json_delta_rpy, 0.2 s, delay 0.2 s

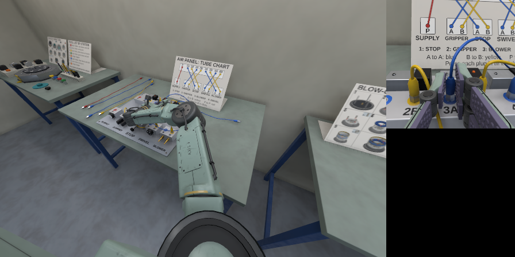R 860 411 901, 96 -25 -16, -24 -97 3, 12. Base. Camera 234 24 1354, 69 22 -69, 30 -95 0

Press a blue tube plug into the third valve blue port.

{"arm": {"position": {"x": -0.6, "y": -0.2, "z": 1.2}, "grip": 0.00}}
